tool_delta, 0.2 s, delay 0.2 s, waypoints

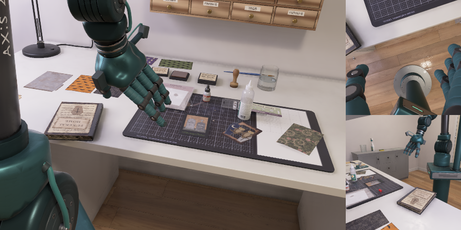R -73 330 638, 18 92 35, 88 2 -48, 117, tips 0 -68 146, 35 74 147, 12 74 147, -12 61 148, -35 103 129. Camera 536, 3 49 87, 100 -6 0

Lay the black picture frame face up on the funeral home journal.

R500500500500500500494t500503501r500495500l500500500
